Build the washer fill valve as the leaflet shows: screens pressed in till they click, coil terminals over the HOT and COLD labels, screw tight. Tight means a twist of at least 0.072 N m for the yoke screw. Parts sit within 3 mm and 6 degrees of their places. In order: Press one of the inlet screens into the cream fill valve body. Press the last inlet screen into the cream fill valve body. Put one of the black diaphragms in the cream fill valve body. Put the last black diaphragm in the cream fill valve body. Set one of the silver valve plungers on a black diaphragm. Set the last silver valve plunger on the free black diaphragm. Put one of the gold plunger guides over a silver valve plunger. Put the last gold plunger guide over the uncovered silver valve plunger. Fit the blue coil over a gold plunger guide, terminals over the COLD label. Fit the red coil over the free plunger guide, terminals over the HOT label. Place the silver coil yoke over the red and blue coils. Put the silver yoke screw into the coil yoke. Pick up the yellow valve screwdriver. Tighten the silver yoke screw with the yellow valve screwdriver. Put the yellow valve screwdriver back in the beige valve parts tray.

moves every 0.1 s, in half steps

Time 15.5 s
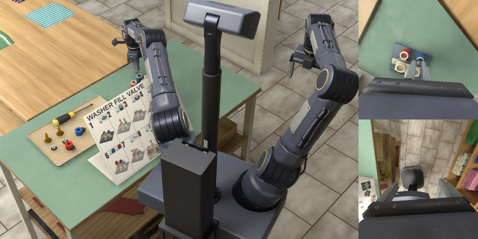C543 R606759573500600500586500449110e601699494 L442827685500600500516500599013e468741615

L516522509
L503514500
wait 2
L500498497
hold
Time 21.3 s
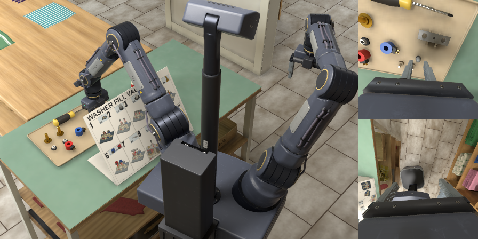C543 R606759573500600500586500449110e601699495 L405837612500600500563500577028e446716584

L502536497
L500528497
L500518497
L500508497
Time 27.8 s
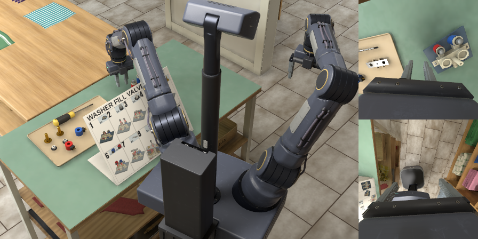C543 R606759573500600500586500449110e601699494 L425827656500600500589500545028e455724599

L431500408
L433500409
L435500410
L433498409
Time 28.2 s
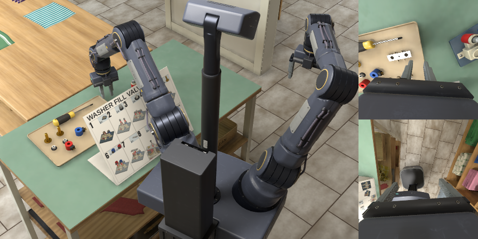C543 R606759573500600500586500449110e601699494 L410827637500600500590500544028e449719590

L430498409
L431498408
L433500409
L431500408500502500500
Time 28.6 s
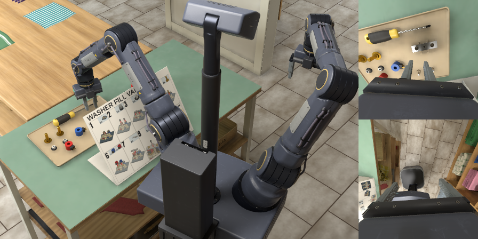C543 R606759573500600500586500449110e601699495 L395827618500600500590500544028e443717583

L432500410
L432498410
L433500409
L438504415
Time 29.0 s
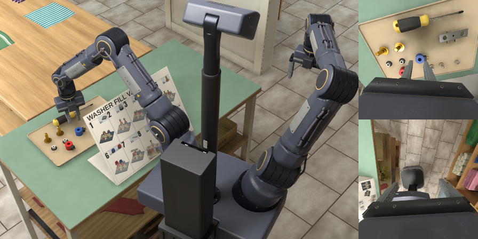C543 R606759573500600500586500449110e601699495 L380827598500600500590500543028e436719577

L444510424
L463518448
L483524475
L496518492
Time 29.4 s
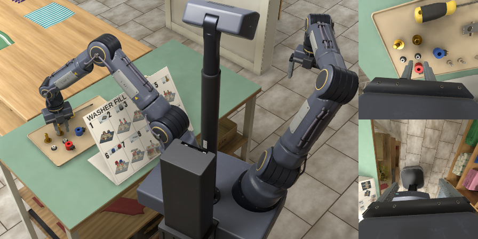C543 R606759573500600500586500449110e601699495 L371831587501600500590499543028e430723575

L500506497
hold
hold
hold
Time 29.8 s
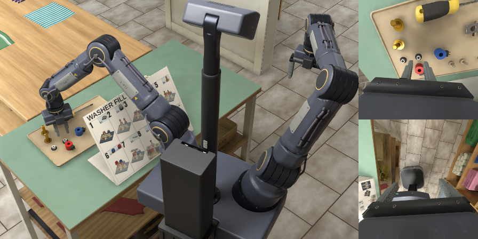C543 R606759573500600500586500449110e601699495 L371832587500600500590500544028e430723575

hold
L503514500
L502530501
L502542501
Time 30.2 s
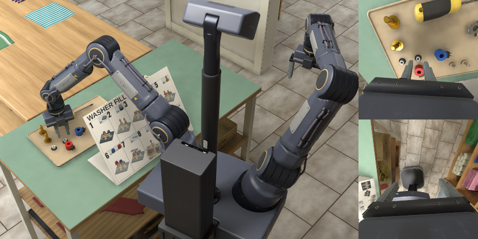C543 R606759573500600500586500449110e601699495 L371836588500600500590500544028e429725576

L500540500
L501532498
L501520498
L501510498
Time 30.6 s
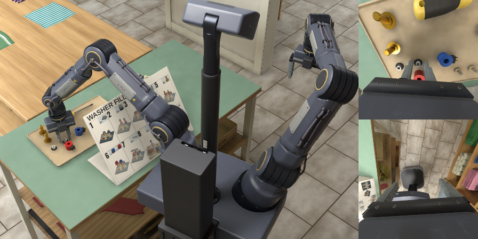C543 R606759573500600500586500449110e601699495 L371843588500600500590500544028e426729578

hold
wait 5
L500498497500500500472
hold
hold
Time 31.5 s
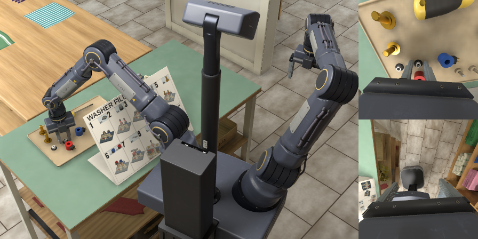C543 R606759573500600500586500449110e601699495 L371844588500600500590500544026e426730578

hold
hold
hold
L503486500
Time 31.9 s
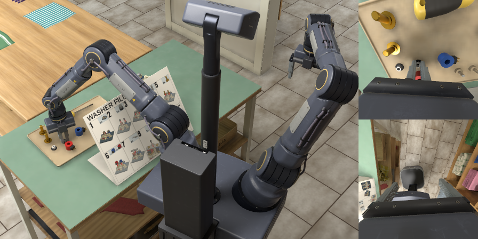C543 R606759573500600500586500449110e601699495 L371844588500600500590500544011e426730578

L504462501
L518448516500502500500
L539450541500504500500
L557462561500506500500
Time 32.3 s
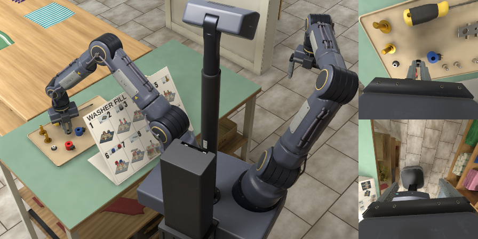C543 R606759573500600500586500449110e601699494 L377834594500600500591500542011e431723578

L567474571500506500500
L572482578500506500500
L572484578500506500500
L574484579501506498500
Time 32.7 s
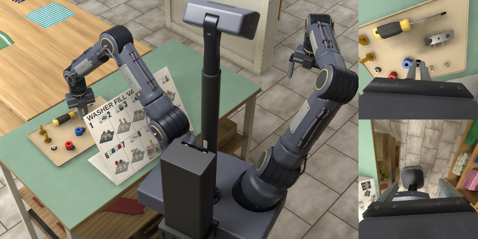C543 R606759573500600500586500449110e601699495 L392830611500600500593500537011e440718581

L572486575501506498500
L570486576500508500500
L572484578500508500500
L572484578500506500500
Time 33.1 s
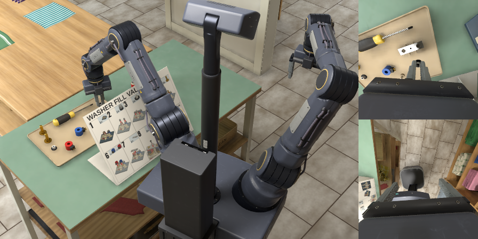C543 R606759573500600500586500449110e601699495 L408827628500600500595500533011e447716585

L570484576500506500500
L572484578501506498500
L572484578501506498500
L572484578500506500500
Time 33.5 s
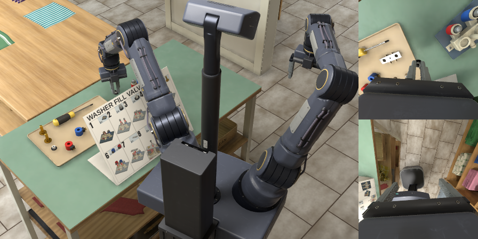C543 R606759573500600500586500449110e601699494 L423824646500600500596500528011e453717591

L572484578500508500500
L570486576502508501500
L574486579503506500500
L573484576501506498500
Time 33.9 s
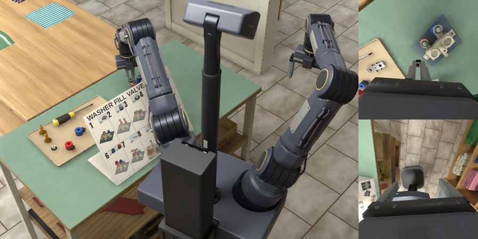C543 R606759573500600500586500449110e601699494 L439821663500600500597500524011e460721598

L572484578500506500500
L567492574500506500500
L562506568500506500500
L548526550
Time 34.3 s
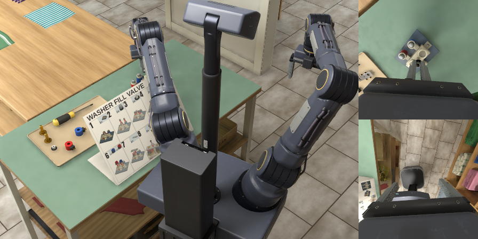C543 R606759573500600500586500449110e601699494 L453822679500600499598500519011e466730608

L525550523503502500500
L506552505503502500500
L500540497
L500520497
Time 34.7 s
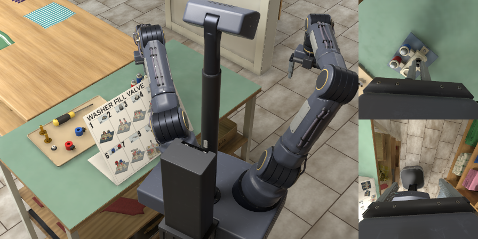C543 R606759573500600500586500449110e601699494 L455832681500600500598500518011e468736612

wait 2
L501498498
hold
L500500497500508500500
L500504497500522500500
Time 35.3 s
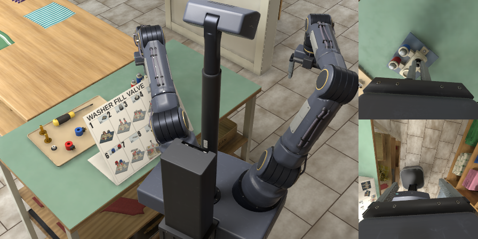C543 R606759573500600500586500449110e601699494 L455832681500600500599500516011e468737612

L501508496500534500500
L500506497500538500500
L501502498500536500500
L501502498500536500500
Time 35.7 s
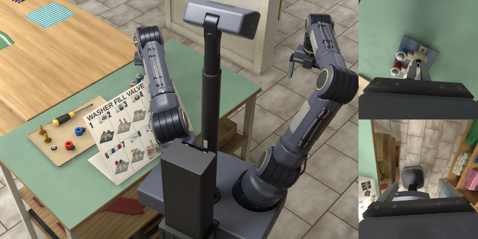C543 R606759573500600500586500449110e601699494 L455834681500600499599500490011e466738613

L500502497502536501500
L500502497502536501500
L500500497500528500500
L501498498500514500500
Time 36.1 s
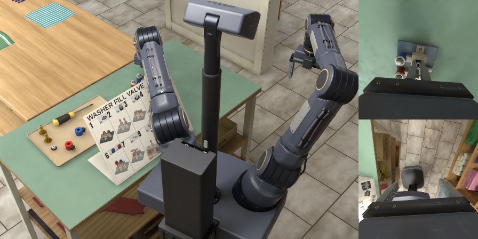C543 R606759573500600500586500449110e601699494 L455835680500600500594500466011e464738612

hold
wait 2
L500498497500500500517
hold
hold
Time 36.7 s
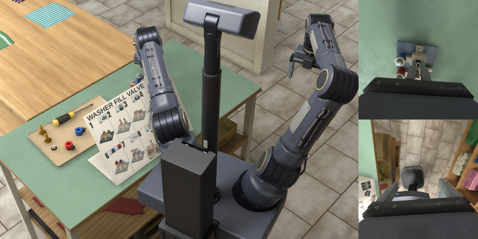C543 R606759573500600500586500449110e601699494 L455835681500600500593500464017e464738612

hold
hold
hold
L501486496
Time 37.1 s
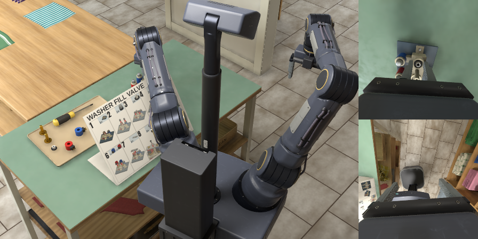C543 R606759573500600500586500449110e601699494 L455835680500600500593500464028e464738612

L501462496
L489444485500498500500
L468438462500496500500
L449454441500492500500
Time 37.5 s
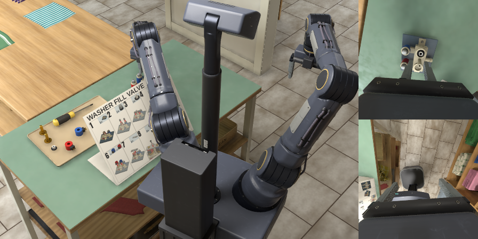C543 R606759573500600500586500449110e601699494 L451825677500600500594500465028e463731608

L436478426500488500500
L429498418500488500500
L425502416500488500500
L427502417500486500500
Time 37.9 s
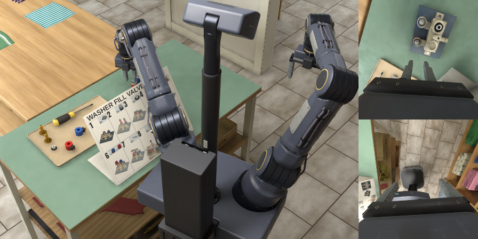C543 R606759573500600500586500449110e601699494 L434823658500600500597500475028e456722597

L427502417500486500500
L428502415500488500500
L428502415498488499500
L425502416500488500500
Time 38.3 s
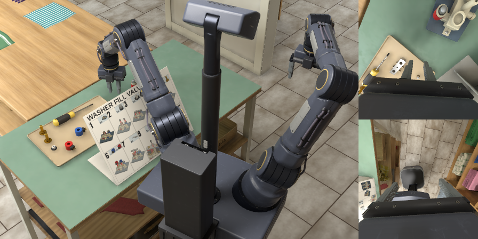C543 R606759573500600500586500449110e601699494 L418824640500600500599500485028e451717589

L429502418500488500500
L427504417500486500500
L424504414500486500500
L425502416500488500500
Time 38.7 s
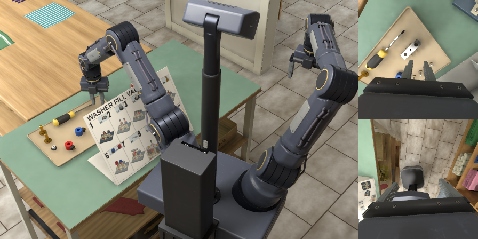C543 R606759573500600500586500449110e601699495 L402825623500600500600500494028e446715582

L427502417500488500500
L429502418500488500500
L427502414499486502500
L428502415499486502500
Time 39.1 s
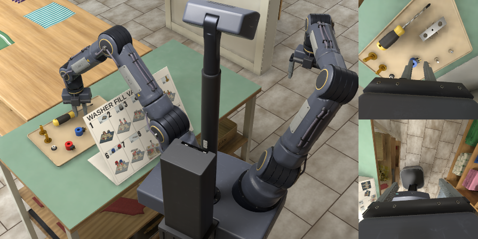C543 R606759573500600500586500449110e601699495 L386826605500600500600500504028e440716578

L425502416500488500500
L427504417500488500500
L425504413500486500500
L432506420500488500500
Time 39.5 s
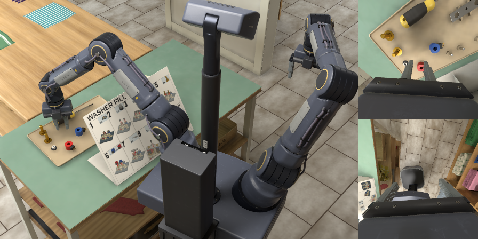C543 R606759573500600500586500449110e601699495 L370827587501600500599499514028e432721574

L436510428502490501500
L453518446500492503500
L477524471
L493520490500498500500
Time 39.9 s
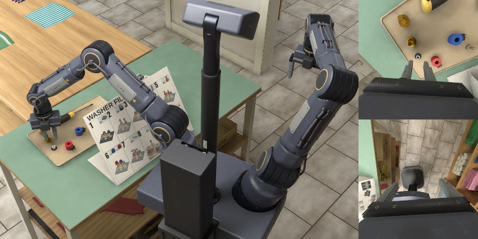C543 R606759573500600500586500449110e601699495 L361832578500600500598500518028e425726572

L501510498
hold
hold
hold
L501514498
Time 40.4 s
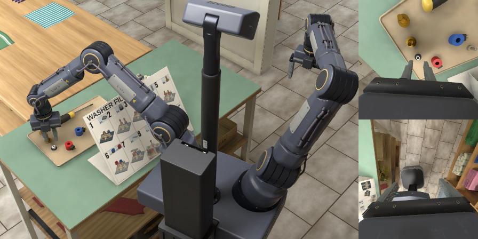C543 R606759573500600500586500449110e601699495 L362832578500600500598500519028e424727572

L500530500
L500540500
L501540498
L502534497
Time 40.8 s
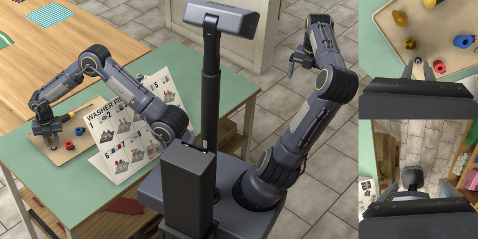C543 R606759573500600500586500449110e601699495 L361841578500600500598500519028e421732573

L501520498
L501510498
hold
hold
hold
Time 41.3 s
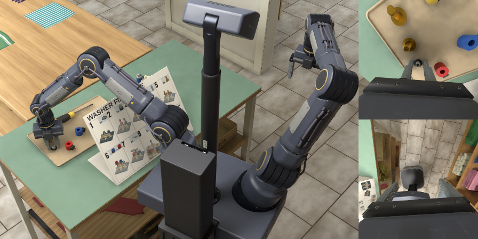C543 R606759573500600500586500449110e601699495 L362844578500600500598500519028e420733573

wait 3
L501498498499500502472
hold
L501498498500500500500
hold
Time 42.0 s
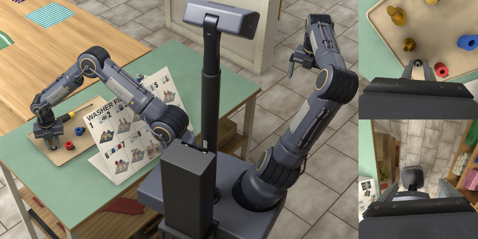C543 R606759573500600500586500449110e601699495 L362844578500600500598500519028e420733574

hold
hold
hold
hold
L503486500
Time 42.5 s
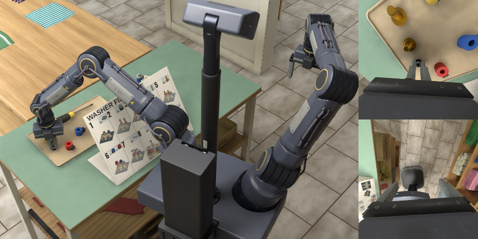C543 R606759573500600500586500449110e601699495 L362844578500600500598500519011e420733573

L505464504
L523456522
L551466549
L569476568
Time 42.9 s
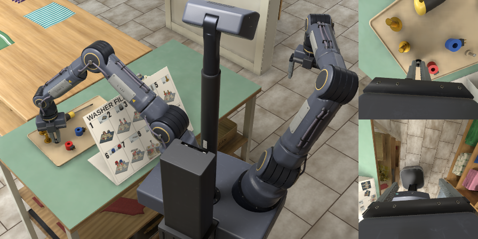C543 R606759573500600500586500449110e601699494 L367837584500600500598500519011e426727575

L574484574
L578488577
L576490576
L578488577
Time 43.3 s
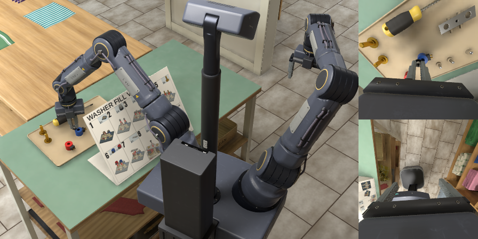C543 R606759573500600500586500449110e601699495 L383834601500600500598500519011e436721580

L576488573
L577490574
L578490577
L576488576
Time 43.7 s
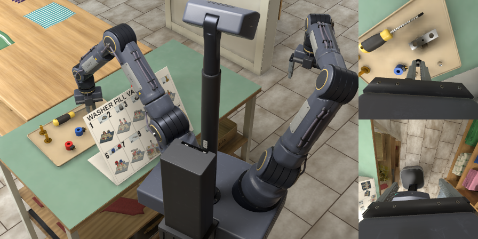C543 R606759573500600500586500449110e601699495 L400832617500600500598501519011e444718584

L574488574
L574488574
L578490577
L577490574
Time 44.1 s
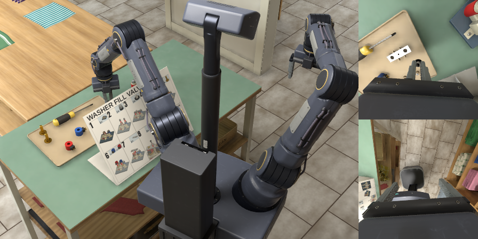C543 R606759573500600500586500449110e601699495 L416830634500600500598500519011e451717590

L576488573
L574488574
L576488576
L578488577
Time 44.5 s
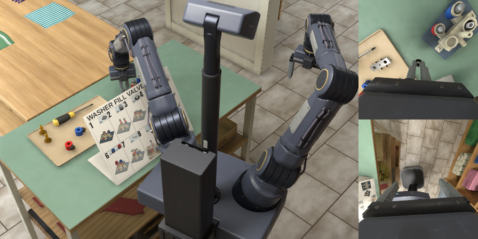C543 R606759573500600500586500449110e601699494 L433828651500600499598500519011e458720596

L574488574
L569496568
L559512555
L537522534
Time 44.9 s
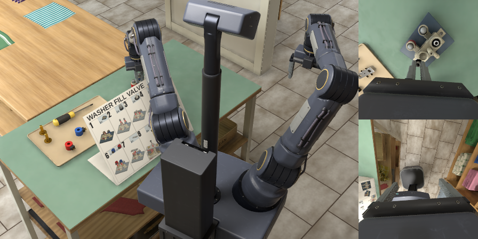C543 R606759573500600500586500449110e601699494 L447828666500600499598500519011e465725604

L515524513
L503516502
L500508497
hold
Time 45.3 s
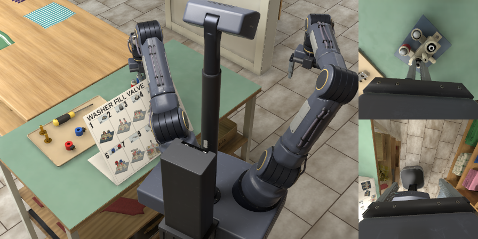C543 R606759573500600500586500449110e601699494 L449832668500600500598500519011e466728606

hold
hold
L501502498500516500500
L500506497500532500500
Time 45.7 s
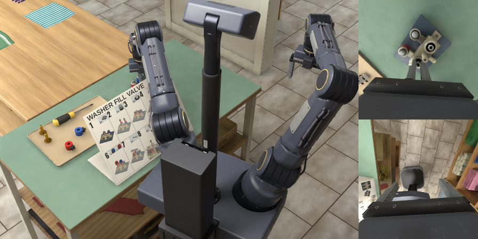C543 R606759573500600500586500449110e601699494 L449833668500600500599500511011e466728606

L500508497500538500500
L500504497500536500500
L501502498500536500500
L500502497500536500500
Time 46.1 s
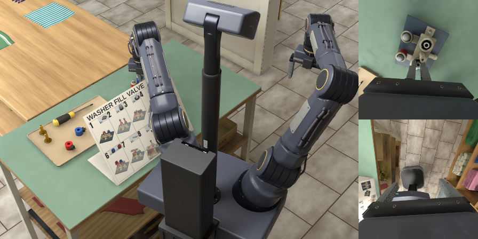C543 R606759573500600500586500449110e601699494 L449834668500600499598500483011e464729606

L500502497500536500500
L500500497502534501500
L501498498503522500500
hold
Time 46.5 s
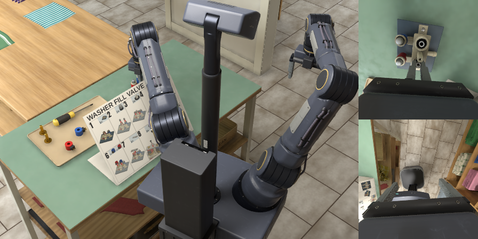C543 R606759573500600500586500449110e601699494 L449835668500600500593500464011e462729606

L502498497500500500500
hold
L500498497500500500514
L500498497500500500513
hold
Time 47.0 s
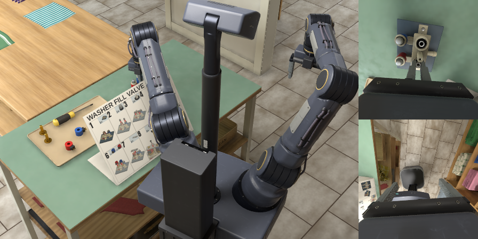C543 R606759573500600500586500449110e601699494 L449835668500600500593500464011e462729606

hold
hold
hold
L500494497
L501476496
